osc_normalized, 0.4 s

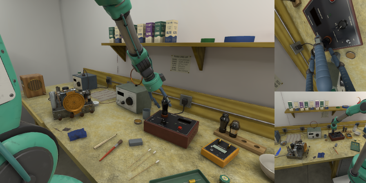R 777 105 166, 49 -25 -83, -86 -28 -43, 69. Camera 26 -276 505, 75 59 -31, 62 -78 0

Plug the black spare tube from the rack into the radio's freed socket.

[-0.127, 0.064, 0.226, -0.013, 0.004, -0.013, 0.11]
